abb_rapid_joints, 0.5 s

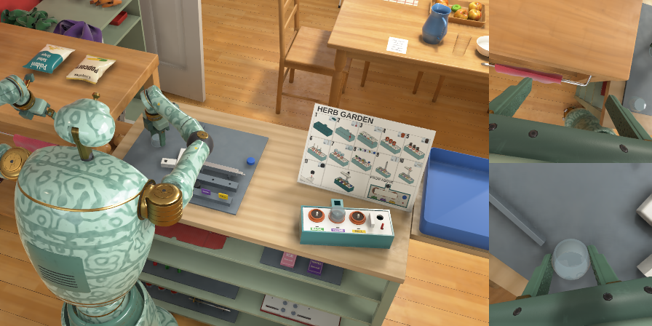R joints 96 3 -79 68 -142 118 55, 577 17 28, 0 1 -100, -50 -86 -1, 51. L joints 136 89 -75 144 151 -127 102, 362 332 227, 44 -1 -90, 0 -100 1, 110. Torso joints 196. Base. Camera -713 -733 1391, 67 20 -72, 31 -95 2
T_ROB_R: MoveAbsJ [96.4,3.1,-79.2,68.5,-141.6,117.7,54.6], vmax, fine, tool0;
T_ROB_R: g_MoveTo 50.7;
T_ROB_L: MoveAbsJ [135.7,88.5,-74.6,143.8,151.4,-126.5,102.0], vmax, fine, tool0;
T_ROB_L: g_MoveTo 110.0;
Set_torso [196.4];
Set_base [0.0,0.0,0.0];

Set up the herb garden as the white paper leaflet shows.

T_ROB_R: MoveAbsJ [101.1,15.9,-77.2,84.7,-139.6,125.3,55.0], vmax, fine, tool0;
T_ROB_R: g_MoveTo 40.7;
T_ROB_L: MoveAbsJ [135.9,88.5,-74.5,143.7,151.8,-126.8,102.0], vmax, fine, tool0;
Set_torso [195.4];
